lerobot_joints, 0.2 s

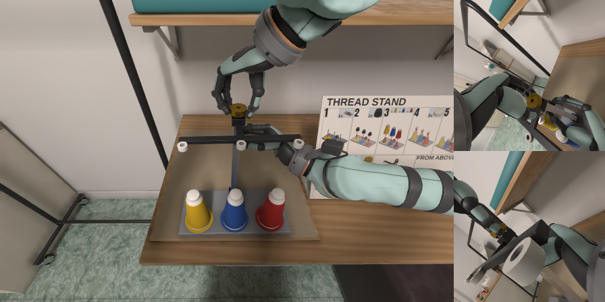R joints 72 72 -65 129 139 22 23, 487 -27 1033, -7 100 5, 100 7 0, 11, tips 13 27 104, 17 50 105, 4 51 106. L joints 154 23 -109 76 164 -126 172, 484 -22 1102, 0 0 -100, -48 -88 0, 26, tips 13 -19 105, 20 -59 106, 6 -58 106. Torso joints 160. Base. Head 0 31. Camera 208 -2 1274, 71 0 -71, 0 -100 0
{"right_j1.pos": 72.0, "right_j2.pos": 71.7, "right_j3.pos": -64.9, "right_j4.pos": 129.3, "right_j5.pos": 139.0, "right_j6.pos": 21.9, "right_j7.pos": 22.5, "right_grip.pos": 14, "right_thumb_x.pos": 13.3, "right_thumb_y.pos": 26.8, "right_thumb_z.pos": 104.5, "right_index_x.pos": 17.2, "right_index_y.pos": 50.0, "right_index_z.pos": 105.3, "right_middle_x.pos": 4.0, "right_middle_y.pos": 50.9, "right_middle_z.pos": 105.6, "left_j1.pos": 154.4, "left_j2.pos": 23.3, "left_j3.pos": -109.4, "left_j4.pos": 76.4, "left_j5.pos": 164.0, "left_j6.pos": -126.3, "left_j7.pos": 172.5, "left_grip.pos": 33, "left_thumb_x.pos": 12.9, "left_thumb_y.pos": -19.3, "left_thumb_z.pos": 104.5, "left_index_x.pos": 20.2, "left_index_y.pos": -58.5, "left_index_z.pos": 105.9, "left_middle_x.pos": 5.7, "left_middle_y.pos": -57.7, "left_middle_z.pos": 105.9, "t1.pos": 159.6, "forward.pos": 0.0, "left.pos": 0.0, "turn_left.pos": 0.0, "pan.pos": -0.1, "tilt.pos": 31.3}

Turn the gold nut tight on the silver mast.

{"right_j1.pos": 72.0, "right_j2.pos": 71.6, "right_j3.pos": -65.0, "right_j4.pos": 129.2, "right_j5.pos": 139.0, "right_j6.pos": 21.9, "right_j7.pos": 22.5, "right_grip.pos": 0, "right_thumb_x.pos": 15.2, "right_thumb_y.pos": 43.8, "right_thumb_z.pos": 98.5, "right_index_x.pos": 17.3, "right_index_y.pos": 36.9, "right_index_z.pos": 100.9, "right_middle_x.pos": 4.1, "right_middle_y.pos": 47.5, "right_middle_z.pos": 104.1, "left_j1.pos": 153.7, "left_j2.pos": 24.6, "left_j3.pos": -107.5, "left_j4.pos": 78.2, "left_j5.pos": 160.9, "left_j6.pos": -125.2, "left_j7.pos": 170.3, "left_grip.pos": 14, "left_thumb_x.pos": 12.9, "left_thumb_y.pos": -22.2, "left_thumb_z.pos": 103.5, "left_index_x.pos": 19.8, "left_index_y.pos": -55.1, "left_index_z.pos": 104.4, "left_middle_x.pos": 5.2, "left_middle_y.pos": -54.8, "left_middle_z.pos": 104.4, "t1.pos": 159.5, "forward.pos": 0.0, "left.pos": 0.0, "turn_left.pos": 0.0, "pan.pos": 0.0, "tilt.pos": 31.3}
